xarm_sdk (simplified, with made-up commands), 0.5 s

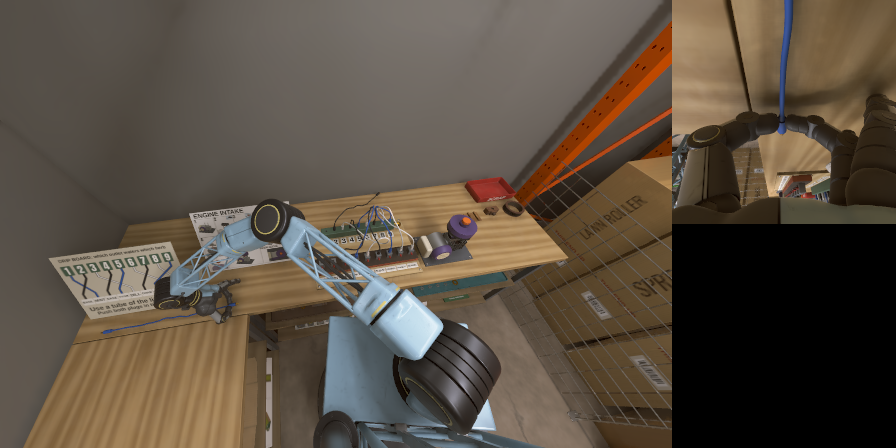R 292 677 18, 16 -32 -93, 96 26 8, 6, tips 0 -18 156, 30 111 168, 0 11 160, -30 99 175. Base. Head 3 53. Camera 14 208 998, 60 3 -80, 5 -100 0
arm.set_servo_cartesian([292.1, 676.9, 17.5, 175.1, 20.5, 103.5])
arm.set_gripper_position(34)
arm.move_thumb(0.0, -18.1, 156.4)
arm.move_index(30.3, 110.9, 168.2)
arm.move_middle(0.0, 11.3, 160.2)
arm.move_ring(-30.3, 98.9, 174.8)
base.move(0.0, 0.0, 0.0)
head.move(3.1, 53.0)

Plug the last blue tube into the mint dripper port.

arm.set_servo_cartesian([292.5, 676.1, 39.5, 175.4, 20.6, 103.6])
arm.set_gripper_position(0)
arm.move_thumb(0.0, -13.1, 153.4)
arm.move_index(30.3, 101.9, 173.3)
arm.move_middle(0.0, 0.3, 153.2)
arm.move_ring(-30.3, 93.7, 176.8)
base.move(-0.1, 0.0, 0.0)
